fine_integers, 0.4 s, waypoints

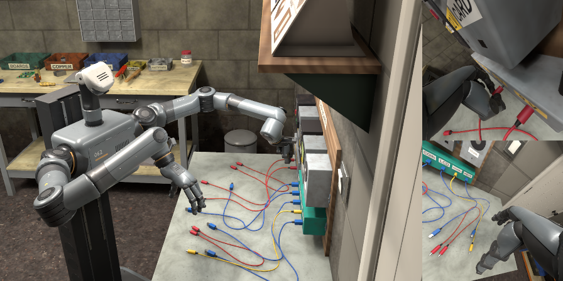R 503 -50 201, 0 0 -100, 100 0 0, 96, tips 17 -13 122, 29 106 123, 6 107 125, -18 107 121. L 570 556 78, 11 6 -99, 18 -98 -4, 0, tips 31 -33 107, 25 -55 110, 6 -45 64, -14 -43 56. Base. Camera 1256 -959 1002, -52 73 -45, 82 57 -3
50310,-4957,20141,22213,22215,-5,9600,1685,-1271,12193,2906,10597,12349,560,10700,12461,-1797,10680,12108,56967,55596,7819,-30739,-2735,-1847,10,3119,-3347,10725,2465,-5508,10958,560,-4507,6373,-1357,-4292,5612,0,0,0

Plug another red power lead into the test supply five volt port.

50319,-4956,20137,22213,22214,-4,9600,1682,-1267,12195,2905,10593,12350,560,10697,12462,-1797,10676,12109,57633,56046,7806,-30210,-3667,-3247,39,3017,-5300,9660,2366,-3686,9639,560,-4463,6375,-1347,-4296,5604,1,0,-3
